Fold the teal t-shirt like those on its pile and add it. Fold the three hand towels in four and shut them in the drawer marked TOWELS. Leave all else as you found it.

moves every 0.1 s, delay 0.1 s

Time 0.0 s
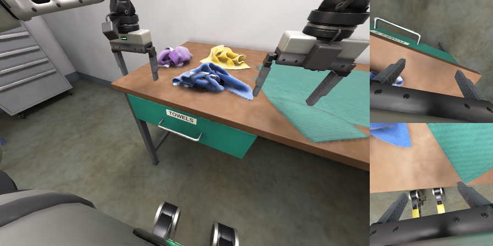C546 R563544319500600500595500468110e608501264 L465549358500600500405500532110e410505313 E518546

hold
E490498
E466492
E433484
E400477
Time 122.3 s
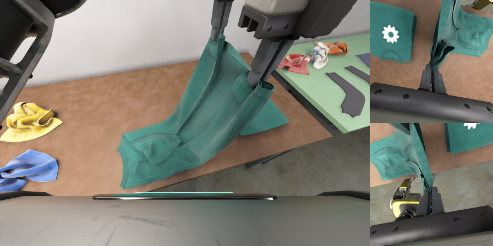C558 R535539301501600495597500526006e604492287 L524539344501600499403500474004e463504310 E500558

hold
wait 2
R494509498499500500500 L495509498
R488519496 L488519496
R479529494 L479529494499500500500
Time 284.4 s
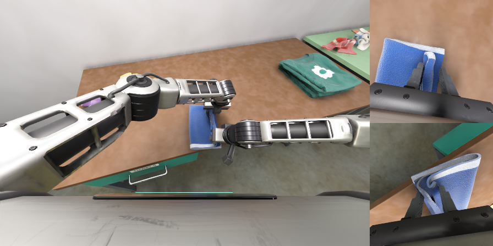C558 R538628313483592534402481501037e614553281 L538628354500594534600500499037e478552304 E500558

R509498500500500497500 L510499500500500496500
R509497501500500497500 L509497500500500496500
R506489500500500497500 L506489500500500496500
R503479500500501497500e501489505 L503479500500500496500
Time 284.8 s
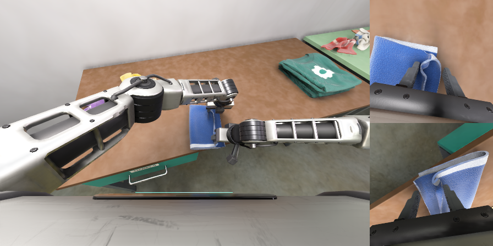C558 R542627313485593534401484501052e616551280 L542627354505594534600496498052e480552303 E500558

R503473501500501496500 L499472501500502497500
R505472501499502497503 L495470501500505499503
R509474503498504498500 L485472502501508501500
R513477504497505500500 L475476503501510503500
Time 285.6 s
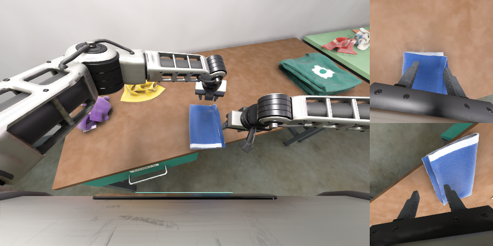C558 R550608316492595530401488511055e621540277 L528607356510593534598497480055e456539314 E500558

R517491508498505500500 L453490503500511504500
R514492507498505501500 L455493501500511504500
R511494506498505501500 L458494500500511505500
R510494506498506501500 L459496500499512505500
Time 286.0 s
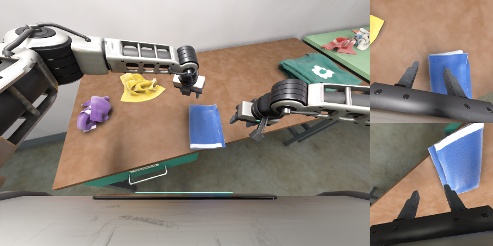C558 R557603319494596527402488518055e624537272 L508602357511593534594502465055e436534314 E500558

R509495506498506500500 L460496499499512505500
R509495506498505500500 L459497498499512505500
R508495505499505500500 L458497498499512505500
R508495505499505501500 L458497498499512504500e469490487
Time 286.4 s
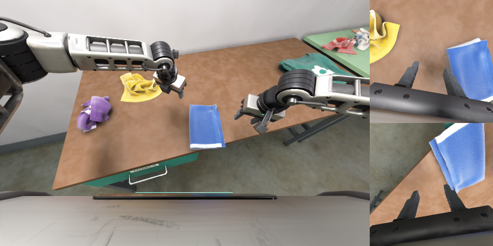C558 R561601322495597525404488526055e625535271 L490601357510594532585509449055e421531311 E500558

R507496506498505501500e501494500 L458497497499512504500
R506497506498505500500e500495502 L458498496499512505500
R505497505498505500500 L457498495499512505500
R504499504498505500500 L457499495499512505500
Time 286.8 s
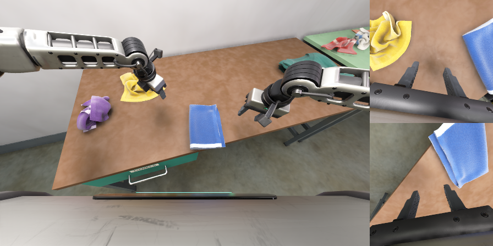C558 R564599324496597523407488534055e625533271 L472599356509595529574513434055e408527305 E500558

R503499505499505501500 L461499496499511504500
R502499504499504501500 L466500496499509503500
R502499503499503500500 L474500496499507503500
R500499502499502500500 L481500497500506503500
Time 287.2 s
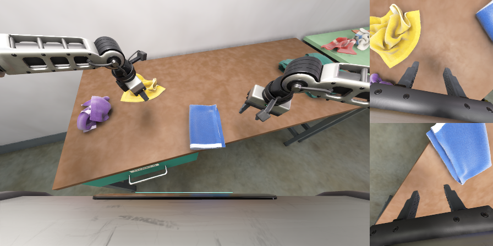C558 R566599326496598521409488541055e625533271 L455599354508596527562516423055e397526296 E500558

R500500501 L489500498
R500500501500501500500
hold
hold
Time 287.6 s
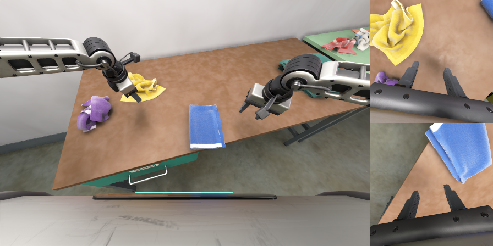C558 R566599326497598520410488543055e625533272 L450599353507596526557518420055e394526294 E500558

L499501503500496499503
L497502505501491499509
L496504508502486499500
L495507511503483499506
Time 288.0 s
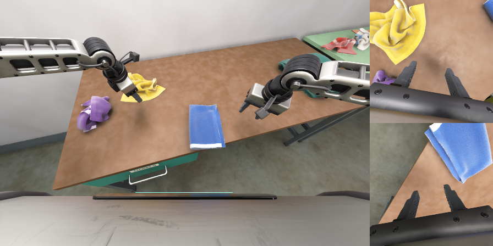C558 R566599326497598521410488543055e625533272 L449599354506596527562518424064e394526294 E500558

L495509513503481498500
L494510514503481498506
L494510514503481498500
L494512515504481499507
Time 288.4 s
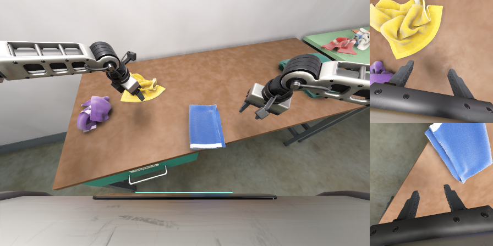C558 R566599326497598521410488543055e625533272 L447603359500595532580518443076e396528296 E500558

L494512516504481499500
L495513517503481498505e512506510
L495514519504482497500
L495515521505482496505
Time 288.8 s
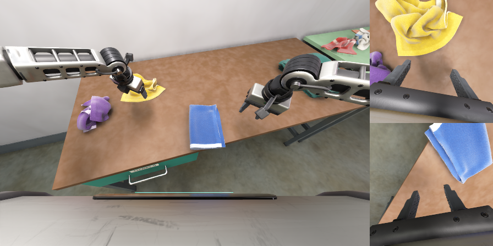C558 R566598326497598521410488543055e625533272 L445608366493593535593518469088e401531299 E500558

R500500500 L497516525506483495500
L498517529506483494505
L499520529507483494500
L499523525507484494500
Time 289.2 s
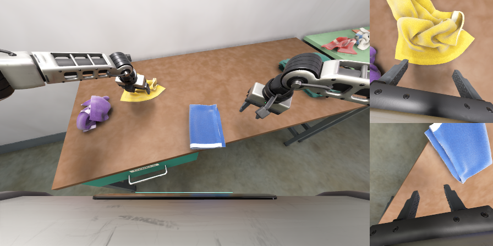C558 R566598326497598521410488543055e625533272 L443614377490591540599513496098e407537303 E500558

L499525517505488495500
L499525509504491497500
L500523503
L501520501501499499503
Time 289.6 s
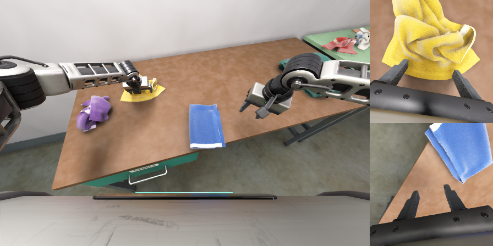C558 R566598326497598521410488543055e625533272 L443625384488589545599505516098e414545305 E500558

L500511501
L500504500
hold
hold
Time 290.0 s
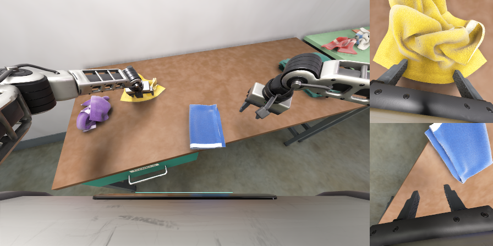C558 R566598326497598521410488543055e625533272 L443630385488588545599504517101e416548306 E500558

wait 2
L500501500500500499500
L500504499501501497500
L499506499501501496500
L499506499
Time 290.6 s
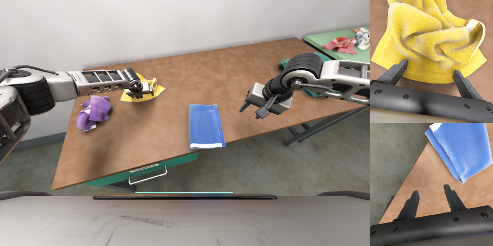C558 R566598326497598521410488543055e625533272 L443631384491588546599502516101e415548305 E500558

L500504500
L500503500500501500497
L500504500500500500496
hold
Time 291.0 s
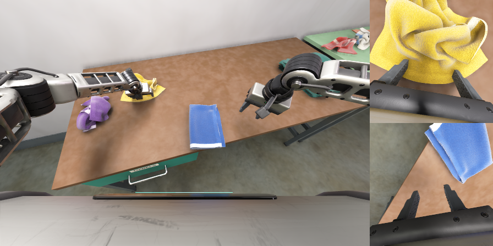C558 R566598326497598521410488543055e625533272 L443632385493588547599500515097e415549305 E500558

L499504500500500500503
hold
L500504495
L503504487
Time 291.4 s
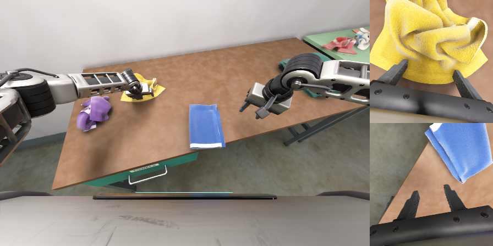C558 R566598327497598521410488543055e625533272 L443633385493588547599500515100e415550305 E500558

R500500500 L505504477
L507504468
L508505463
L509505462
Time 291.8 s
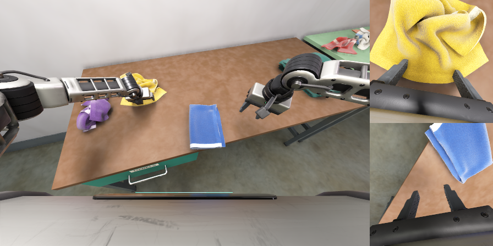C558 R566598326497598521410488543055e625533272 L445633375493588547599500515100e410549302 E500558

L509505462
L509505461
L509505461
L509505461
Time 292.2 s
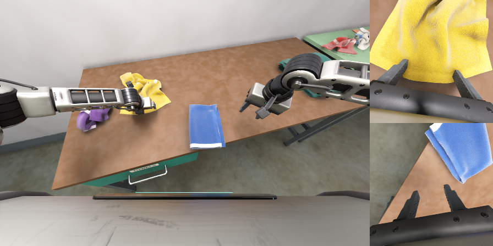C558 R566598326497598521410488543055e625533272 L449633360493588548599500515100e403549297 E500558

L508504463
L508504467
L506504473
L505504478
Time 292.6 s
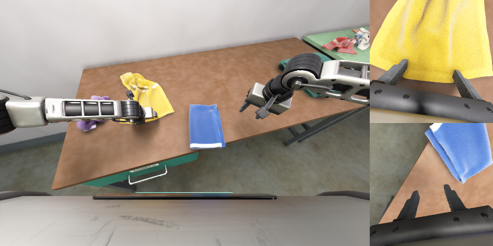C558 R566598326497598521410488543055e625533272 L453633346493588548599500515100e399551293 E500558

L503504485
hold
hold
hold
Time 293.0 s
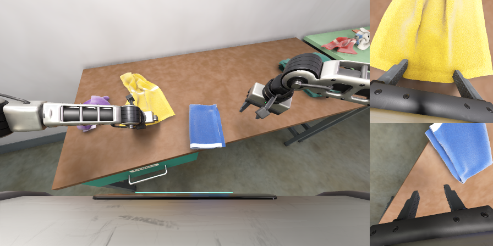C558 R566598326497598521410488543055e625533272 L454633342493588547599500515100e398552291 E500558

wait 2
R499501501500496500500 L500492497497502500497
R497502502500491500500 L500481497495505500493e495482502
R495503503500486499500 L501475500494509501500e495478503
R494503505500483498497 L502477501493512503496
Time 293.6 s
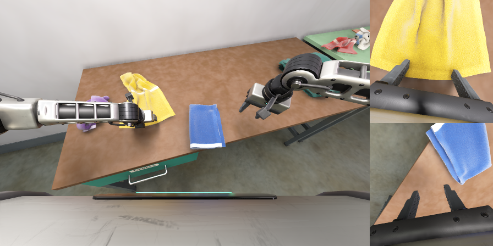C558 R566599327496598520408488537055e625533272 L454629341494589545599500512093e397549292 E500558

R493504506500483498500 L503483501493514504500
R493504506500483497500 L504487502494516505496
R492504505500483497500 L505490503495517506500
R491504506500483497500 L506492504495517506496
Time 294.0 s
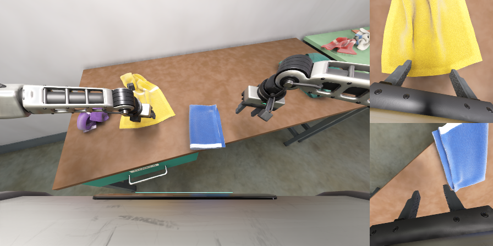C558 R563601329494598519401491513052e623534276 L455622341497593537599506491085e396542293 E500558

R490504507500483497500 L507493505495517506500
R490504507499483496500 L507493505495517506495
R490504507499483496500 L509494505495517506500
R490504507500483497497 L508495505496517506496
